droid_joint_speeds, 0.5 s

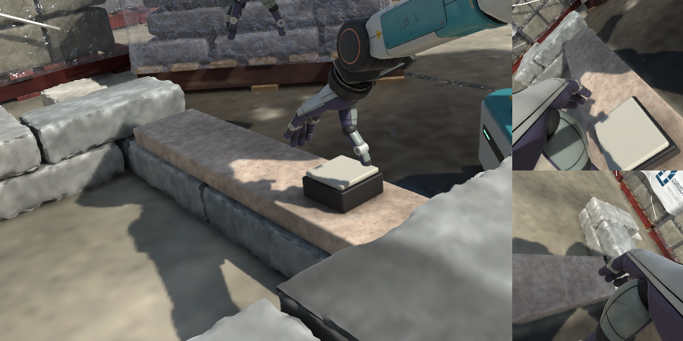R joints 55 54 -58 114 -161 64 -118, 589 -207 373, 0 0 -100, 100 0 0, 93, tips 15 -10 122, 21 103 119, 4 105 123, -13 105 119, -28 101 98. L joints 24 51 -51 110 21 -32 13, 417 152 236, 0 0 -100, -72 70 0, 93, tips 15 23 116, 21 -118 110, 4 -118 115, -13 -119 112, -28 -113 90. Torso joints 18. Camera 370 986 607, 19 -88 -42, -98 -15 -13

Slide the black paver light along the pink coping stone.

[0.00, 0.00, 0.00, 0.00, 0.00, 0.00, 0.00, 0.00, 0.000, 0.000, 0.000, 0.000, 0.000, 0.000, 0.000, 0.000, 0.000, 0.000, 0.000, 0.000, 0.000, 0.000, 0.000, -0.05, -0.09, 0.00, -0.08, -0.09, 0.04, 0.00, 0.00, 0.000, 0.000, 0.000, 0.000, 0.000, 0.000, 0.000, 0.000, 0.000, 0.000, 0.000, 0.000, 0.000, 0.000, 0.000, 0.000]
